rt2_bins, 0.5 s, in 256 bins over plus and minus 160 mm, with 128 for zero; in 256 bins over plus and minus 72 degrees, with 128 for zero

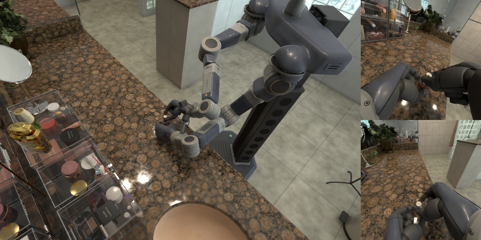R 490 198 68, 60 15 -79, 30 -95 5, 2, tips 15 35 124, 16 59 125, 7 45 63, -10 43 56, -22 42 51. L 493 202 25, -4 -83 -56, -100 5 -1, 11, tips 16 -29 124, 15 -65 125, 7 -45 63, -10 -43 56, -22 -42 51. Camera 486 788 787, -7 -62 -78, -100 1 8

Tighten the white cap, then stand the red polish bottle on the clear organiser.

0 128 128 128 128 128 128 255 126 119 133 126 136 133 128 128 128 128 128 128 128 128 128 128 128 128 128 128 128 255 128 128 128 128 128 128 128 128 128 128 128 128 128 128 128
